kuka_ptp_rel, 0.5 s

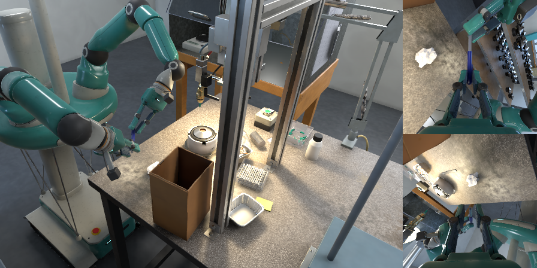R joints 3 58 39 22 90 32, 631 -122 139, -8 68 -73, -61 -61 -50, 22. L joints -8 43 85 44 55 129, 561 -34 140, 1 -82 -57, -53 -49 69, 12. Torso joints 563. Camera 1186 -551 714, -46 65 -60, 80 60 4

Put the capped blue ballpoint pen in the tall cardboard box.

R: PTP_REL {A1 0.10, A2 0.32, A3 -0.58, A4 0.08, A5 0.42, A6 0.26}
R: GRIP(0.0)
L: PTP_REL {A1 -0.02, A2 0.17, A3 -0.15, A4 -0.08, A5 -0.01, A6 0.16}
L: GRIP(29.7)
